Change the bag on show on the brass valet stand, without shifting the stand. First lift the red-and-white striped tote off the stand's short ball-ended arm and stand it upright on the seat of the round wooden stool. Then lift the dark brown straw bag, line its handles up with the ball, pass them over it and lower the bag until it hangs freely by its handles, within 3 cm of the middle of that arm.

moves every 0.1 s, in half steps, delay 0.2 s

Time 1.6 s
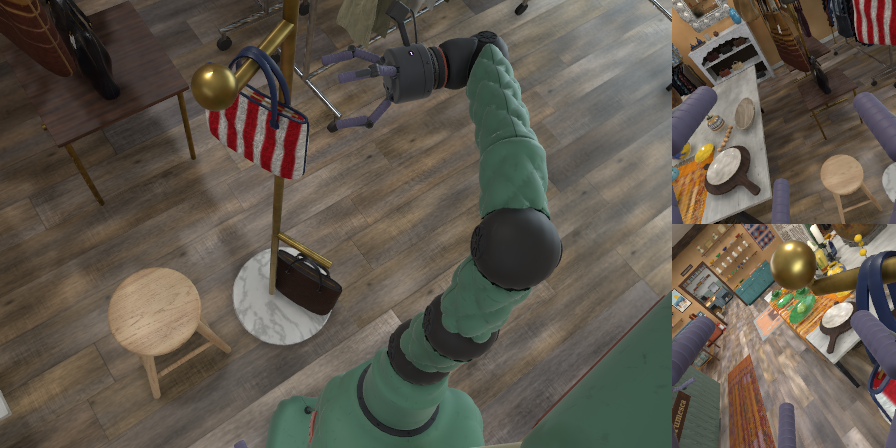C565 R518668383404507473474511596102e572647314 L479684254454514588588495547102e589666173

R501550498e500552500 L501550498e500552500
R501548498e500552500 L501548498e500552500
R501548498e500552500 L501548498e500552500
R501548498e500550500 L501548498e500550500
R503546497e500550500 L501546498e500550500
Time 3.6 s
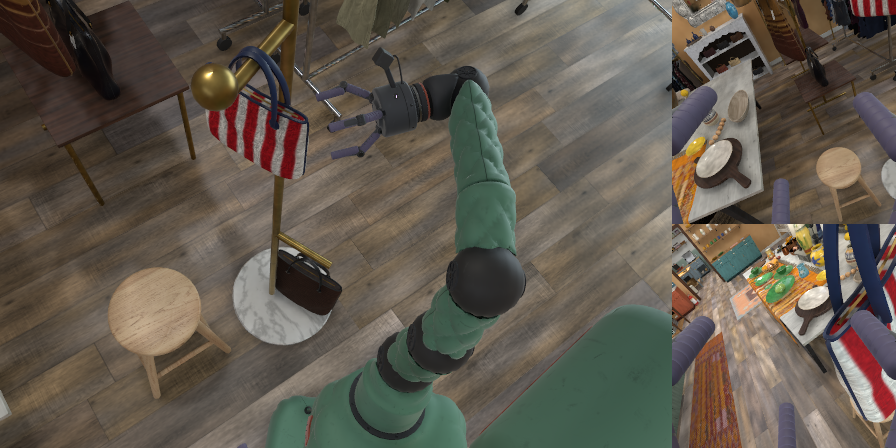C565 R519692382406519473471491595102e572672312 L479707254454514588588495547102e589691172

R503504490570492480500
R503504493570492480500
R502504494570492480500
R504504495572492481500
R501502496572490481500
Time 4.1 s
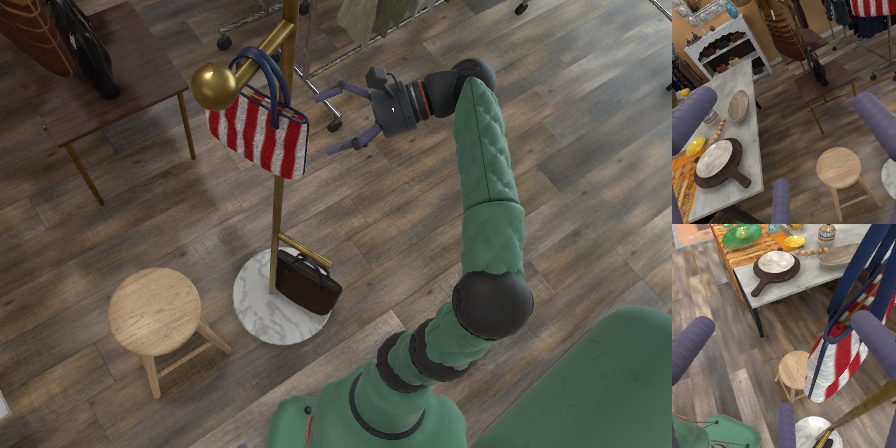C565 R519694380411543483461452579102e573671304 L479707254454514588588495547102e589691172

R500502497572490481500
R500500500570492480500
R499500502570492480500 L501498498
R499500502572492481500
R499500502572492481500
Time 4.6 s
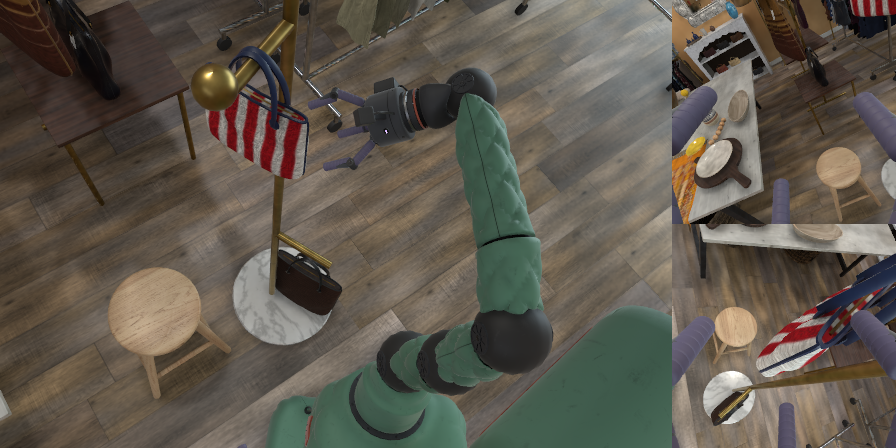C565 R518695380419559503448426544102e579672293 L479707254454514588588495547102e589691172

R502500501569492481500
R504500501566492482500
R508498499559492484500
R510498498551494488500
R510498498539496490500
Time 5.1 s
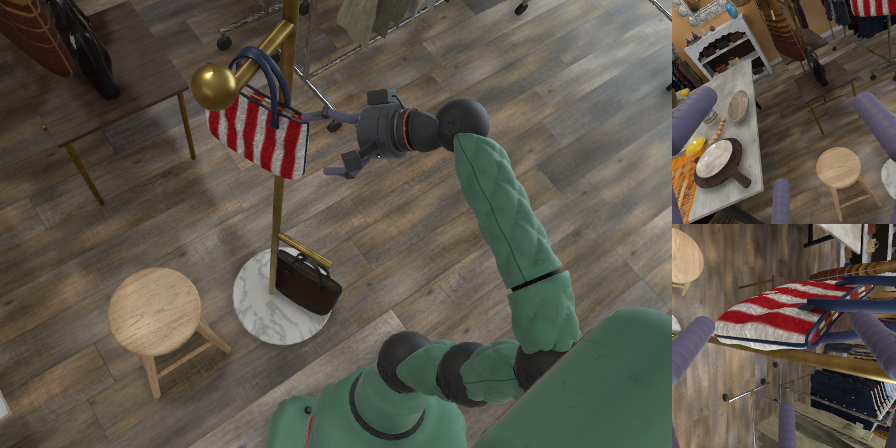C565 R518696380427561529436423501102e594676285 L479707254454514588588495547102e589691172

R507498498528498494500
R504498498517498495500
hold
hold
hold
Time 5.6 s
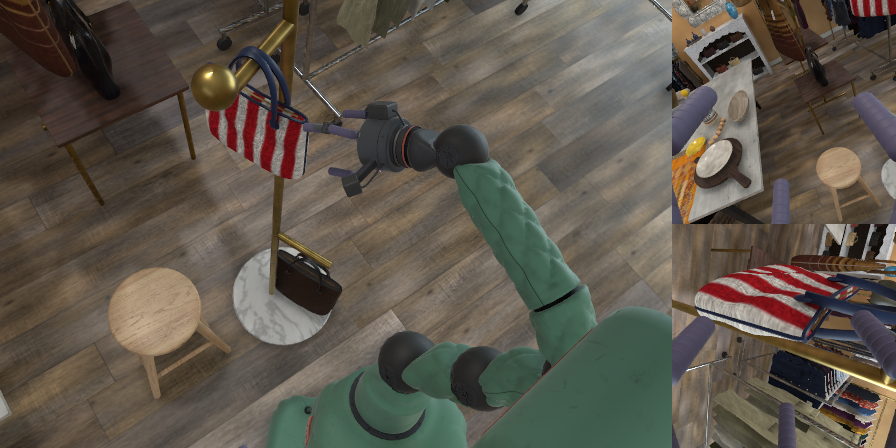C565 R520696379429557541432429482102e606681282 L479707254454514588588495547102e589691172

hold
R495504503
R487510510
R473520517
R461528525499502502500
R449538531
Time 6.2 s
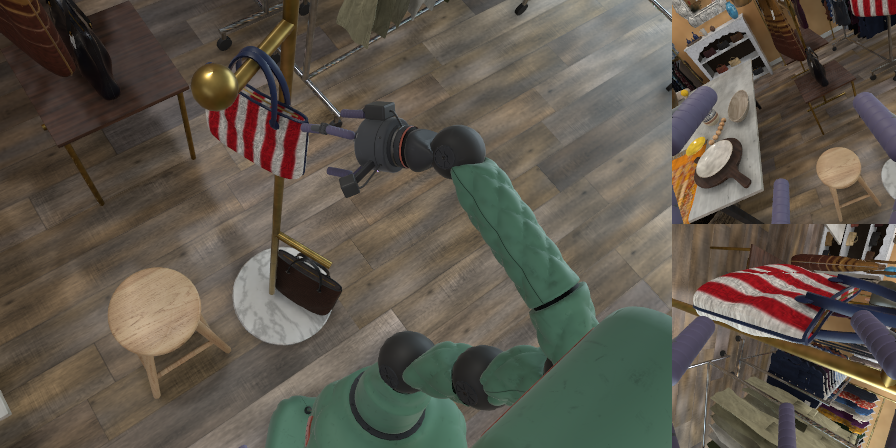C565 R518697380429557541432429481102e607682283 L479707254454514588588495547102e589691172

R443544536
R442546533500500500500
R446544531
R456534526
R464528519
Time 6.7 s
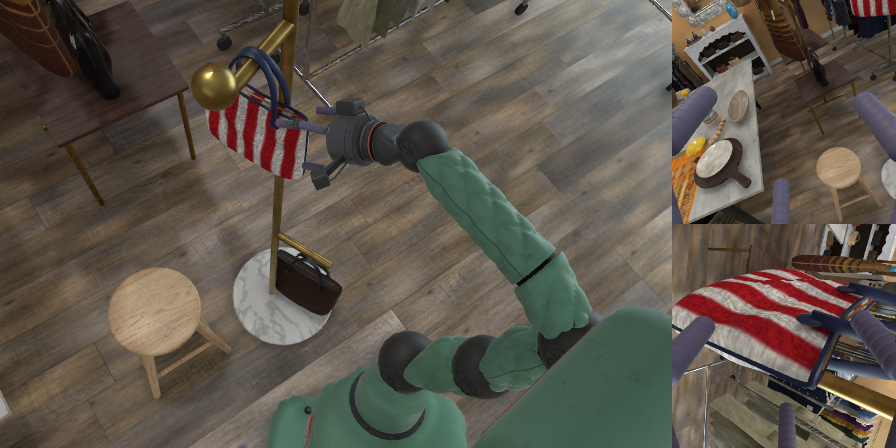C565 R508705387429558541432429482102e605680293 L479707254454514588588495547102e589691172

R472520516
R478516511
R487508507
hold
hold
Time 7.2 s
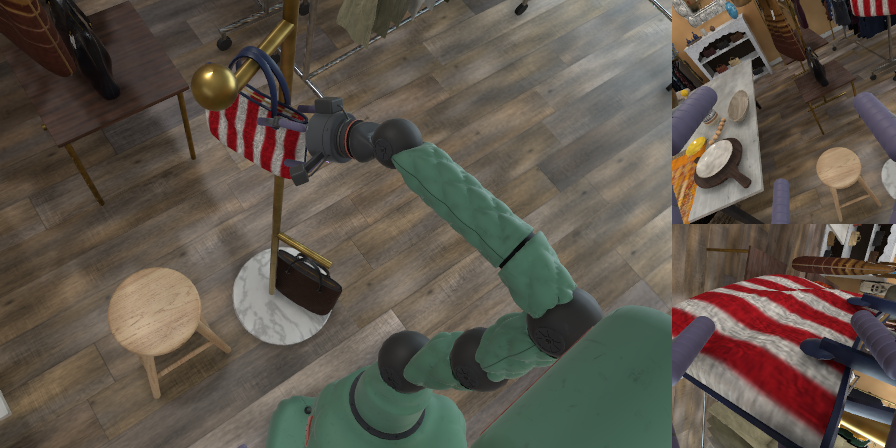C565 R501711391429558541432429482102e601678300 L479707254454514588588495547102e589691172

R501498498500500500460
R501498498500500500460
R501498498500500500460
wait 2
R501498498500500500460
R501498498500500500460
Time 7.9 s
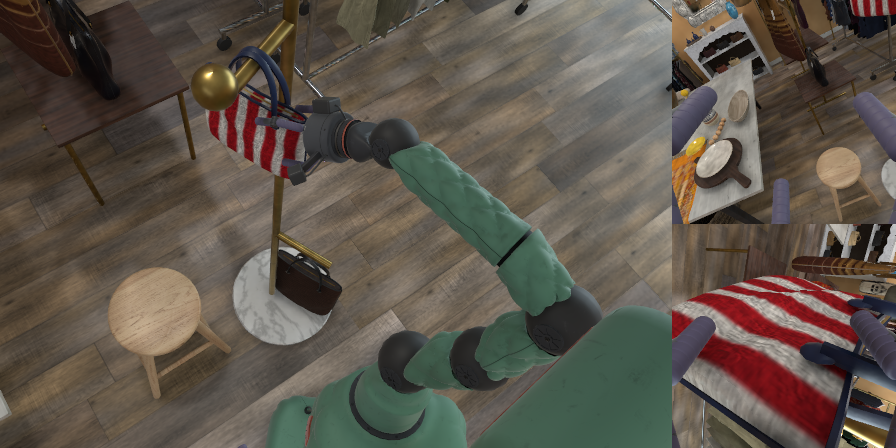C565 R500711391429557541432429482098e601678301 L479707254454514588588495547102e589691172

R501498498500500500460
R501500498500500500460
R503500500500500500460
R503498500500500500460
R501500498500500500490
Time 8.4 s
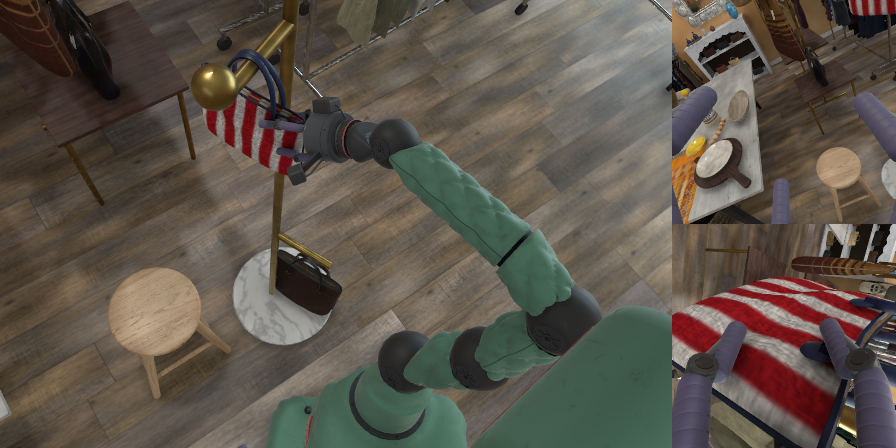C565 R500711391429557541432429482060e601678301 L479707254454514588588495547102e589691172

R500498500500500500490
R500492500500500500490
R503484500498500499490
R503470500
R500458500
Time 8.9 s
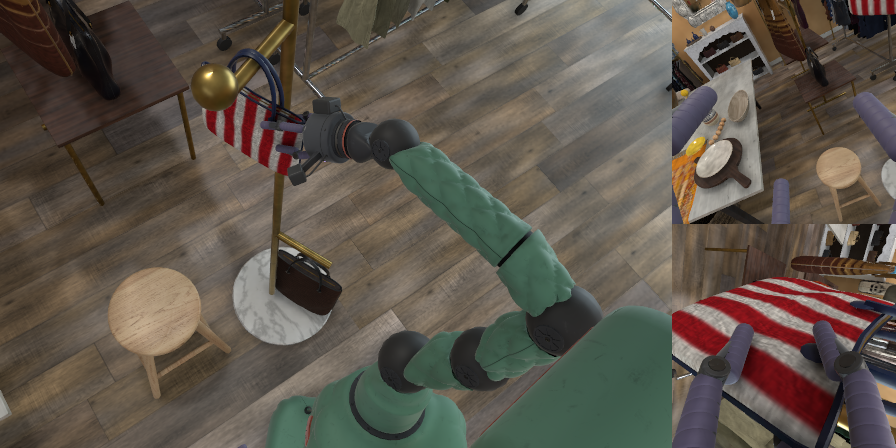C565 R500711391429557541432429482052e601678301 L479707254454514588588495547102e589691172

R500456500
R501462498
R503474497502500504500
hold
hold
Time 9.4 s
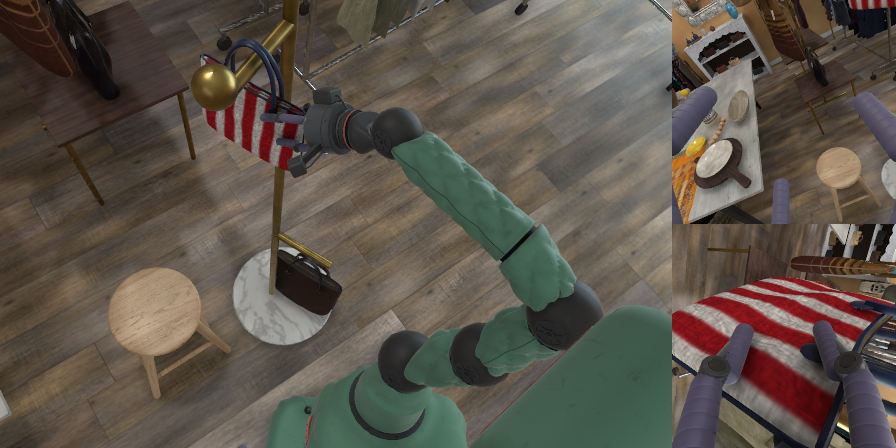C565 R500705391430559541431430483052e602678303 L479707254454514588588495547102e589691172

R501494498503500503500
hold
hold
hold
R499494492496500502500
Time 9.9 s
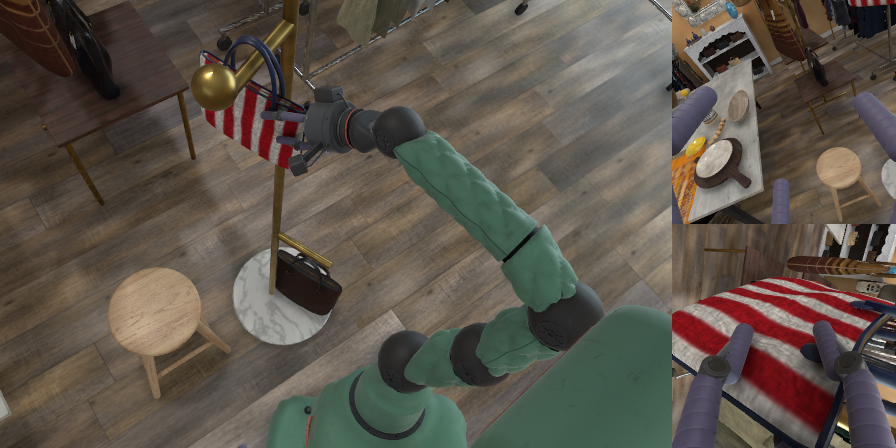C565 R500704391429557541432429482052e602678303 L479707254454514588588495547102e589691172

R498492483492500501500
R493488471485500503500
R487484459479500506500
R477480443471500513500
R469478434466498519500
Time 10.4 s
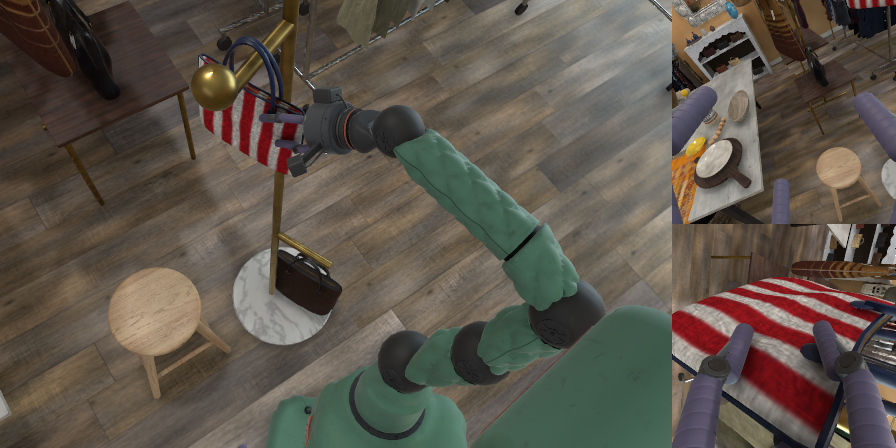C565 R499703389429560538432428487052e603678303 L479707254454514588588495547102e589691172

R463476429461498523500
R461476430460498524500
R465472433459500526500
R466470437461500525500
R470464442465500523500
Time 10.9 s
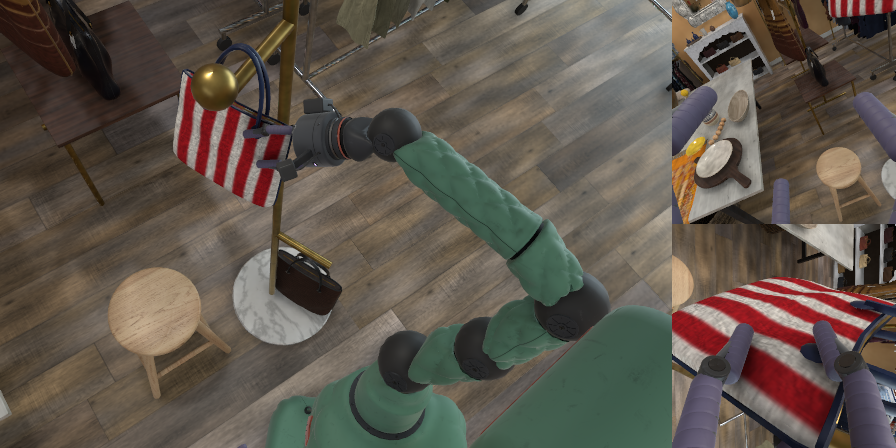C565 R492699376421558522442419506052e606680307 L479707254454514588588495547102e589691172

R472460449470500522500
R477454455475500518500
R479450460479500514500
R480448461484500510500
R481450464
